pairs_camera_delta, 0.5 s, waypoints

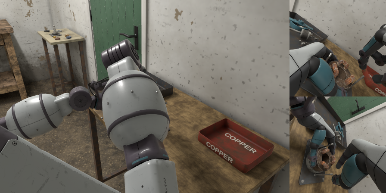R 21 21 802, 50 75 43, -6 -47 88, 10, tips 21 36 153, 23 79 155, 9 55 93. L -4 67 885, 81 56 -16, -44 42 -79, 86, tips 21 -6 154, 29 -112 155, 7 -113 154. Camera 532, 1 -88 -48

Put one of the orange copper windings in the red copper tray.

R: position x=-17 y=+6 z=+23 rotation rx=+0.1 ry=-0.1 rz=-0.1 grip=+1 thumb thumb_x=+0 thumb_y=+0 thumb_z=+0 index index_x=+0 index_y=+0 index_z=+0 middle middle_x=+0 middle_y=+0 middle_z=+0 | L: position x=+0 y=+0 z=+2 rotation rx=-0.2 ry=-0.1 rz=+0.0 grip=-15 thumb thumb_x=+4 thumb_y=-53 thumb_z=-10 index index_x=+0 index_y=+34 index_z=-3 middle middle_x=-1 middle_y=+19 middle_z=-2
